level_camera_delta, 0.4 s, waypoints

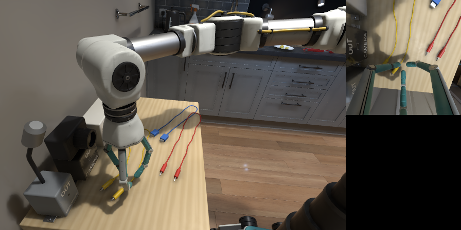R -85 404 282, 1 100 1, 89 0 -45, 20, tips 0 -16 200, 14 8 199, -14 8 199. Camera 445, 4 58 82, 100 -6 0

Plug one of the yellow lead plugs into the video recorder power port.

R488524487500500500501t500500500i500501500m500501500
